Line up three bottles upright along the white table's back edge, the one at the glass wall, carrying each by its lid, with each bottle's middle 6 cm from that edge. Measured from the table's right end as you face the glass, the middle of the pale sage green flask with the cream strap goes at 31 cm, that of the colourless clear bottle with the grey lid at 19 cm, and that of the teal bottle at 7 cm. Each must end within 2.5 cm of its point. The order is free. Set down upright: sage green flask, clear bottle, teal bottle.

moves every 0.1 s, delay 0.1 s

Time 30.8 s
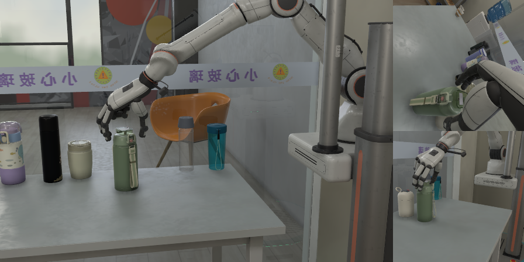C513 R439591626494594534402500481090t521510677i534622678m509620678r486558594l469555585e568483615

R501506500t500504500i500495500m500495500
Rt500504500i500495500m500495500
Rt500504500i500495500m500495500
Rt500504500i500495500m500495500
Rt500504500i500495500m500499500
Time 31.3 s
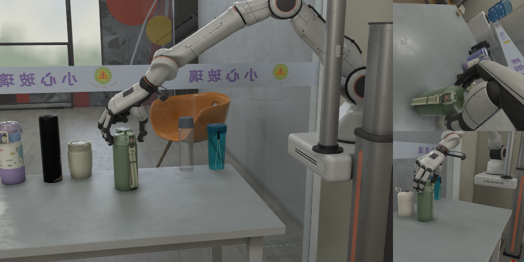C513 R439594626493594534402500481077t521516677i534615678m509614678r486558594l469555585e567484615

Rt500504500i500495500m500501500
Rt500504500i500499500
Rt500504500
Ri499497500m500498500
Rt501512499i499491499m500492499r500500497l501501497
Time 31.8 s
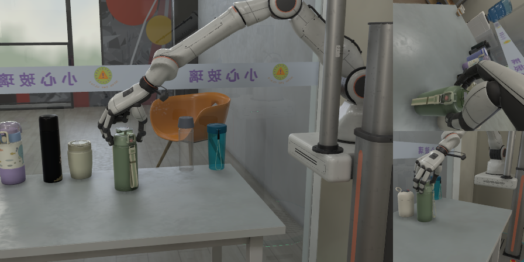C513 R439594626493594534402500481072t521520677i534613678m509614678r486558594l469555585e567484615

R501496500t502522497i499486498m500488497r500500496l501501496
R501493500t502526496i499485498m500487497r500500496
R501487500t501527495i499484498m500487497r500500496l501501496
R500481500t501527495r500500496
R500480500r500501496l501501497
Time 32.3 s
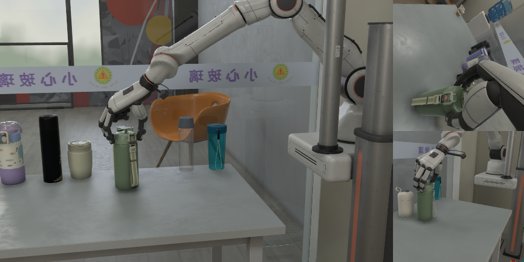C513 R439591626494594534402500481068t522522677i534611678m509611678r486557588l470557579e568484615

R501483499r500501496l500501497
R501490499
Rm499487497r499501496l500501497
R501497500
Rr500501497l500501497
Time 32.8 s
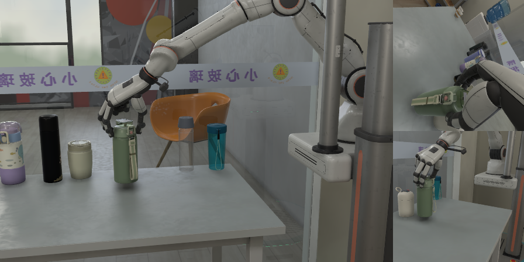C513 R439587626493594534402500481068t522522677i535611678m509611678r486559583l470559575e569482615

Rr500502497
hold
R504497502500501500500
R510497506500503500500
R517497512500505500500
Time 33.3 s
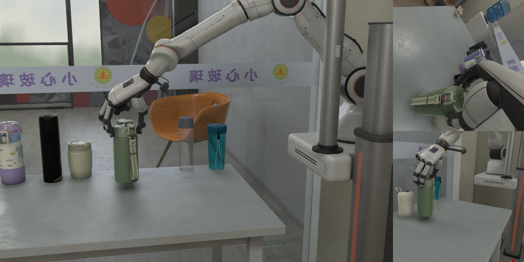C513 R440587627494594533402500483068t522522677i534611678m509611678r486560580l469559572e570482615

R525497518500507500500
R531498524500509500500
R534497530500510500500
R532497536501511499500
R526498540501512499500
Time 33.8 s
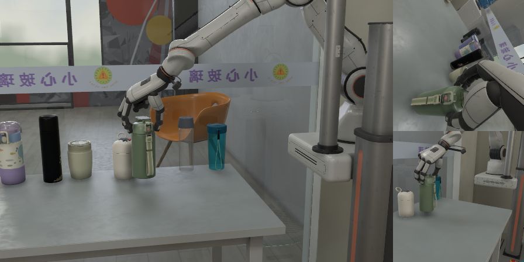C513 R455586640498594533400499498068t522522677i534611678m509611678r486560580l469559572e579475618

R518498545500512499500
R509498548500512499500
R501500546501511499500
R497505541501510499500
R496509531501507500500t500527495r499501499
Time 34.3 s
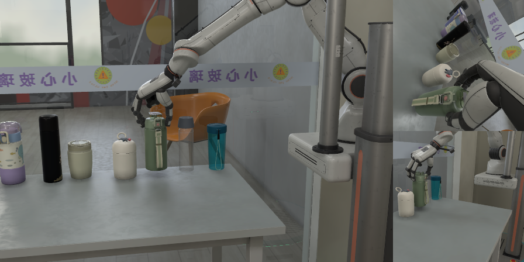C513 R461587664507594533402500520068t522522677i534611678m509611678r486560580l469559572e580474624

R497512517501504500500
R498511506
R499508501
R500504499
hold
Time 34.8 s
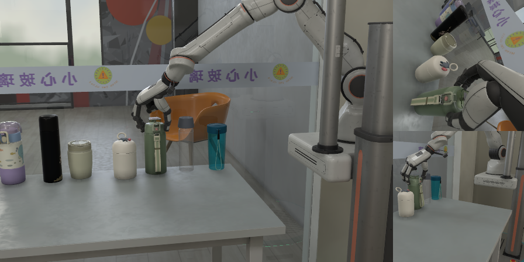C513 R459594672509594532403500525068t521521677i534610678m509611678r485561579l469559572e574479628

R502501499
hold
hold
hold
hold
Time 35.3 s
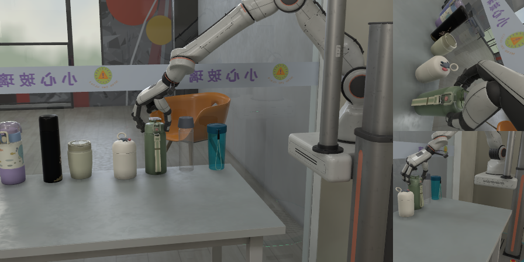C513 R459594671509594533403500525068t521521677i534610678m509611678r485561579l469559572e574479627

hold
hold
hold
R501501501t501514498i499492499m500494499
R501500501t501500500i500499500m500499500
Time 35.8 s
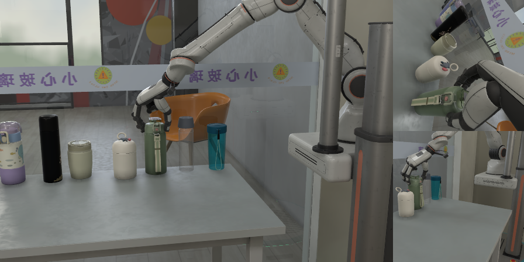C513 R459594671508594533403500525068t521521676i534610678m509611678r485561579l469559572e574479627

Rt500499500i500501500m500501500
Rt500499500i500502500m500502500
Rt499499500i500503500m500503500
Rt500498500i500503500m500503500
Rt500492500i500509500m500508500r500498505l501498503
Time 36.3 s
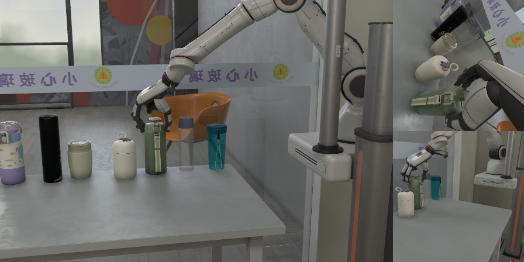C513 R459594671509594533403500525074t521518677i534613678m509614678r485561579l469559572e574479627

R501497500t500488500i499513500m500513500l501496505
R501492500t500484500i499516500m500516500r500498510l501497508
R501485499r500499507
R501475499t500494500i500506500r500500505
R501466498r500500503l501500502
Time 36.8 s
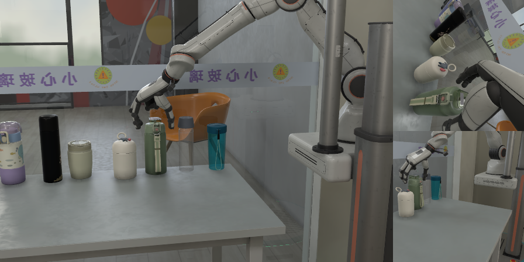C513 R459590671509594533403500525108t521501677i534631678m509631678r486558589l469556581e575478627

R502459493r500500503l501500502
R503457487l500500503
R505462476r500499502
R507473466r500499502l500500502
R508485460l501500501
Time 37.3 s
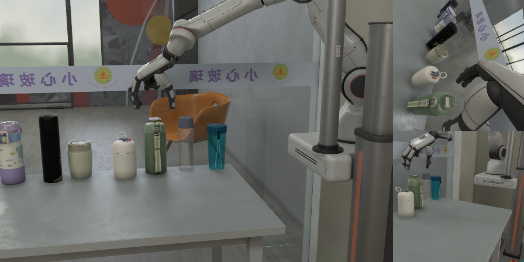C513 R461570664508594533403500525110t521501677i534632678m509632678r486558593l469556584e584472623

R508495461
R507500468
R505500478
R503499490
R502500497
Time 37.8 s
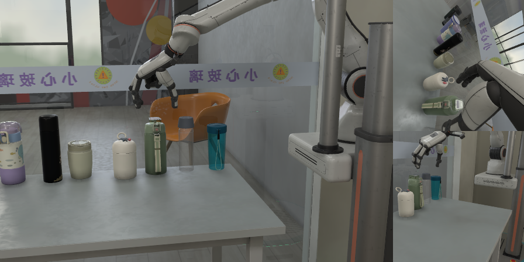C513 R464567647508594533403500525110t521501677i534632678m509632678r486557594l470556585e589468617

R501500500
hold
hold
hold
hold
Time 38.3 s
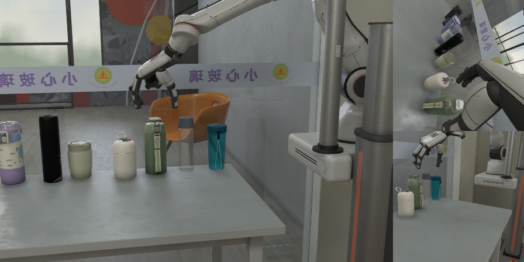C513 R464567647509594533403500525110t521501677i534632678m509632678r486557594l470556585e589468617

hold
hold
hold
hold
hold
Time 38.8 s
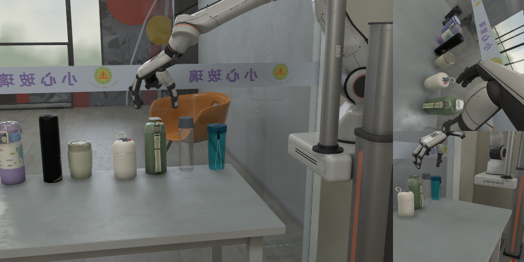C513 R464567647509594533403500525110t521501677i534632678m509632678r486557594l470556585e589468617

done
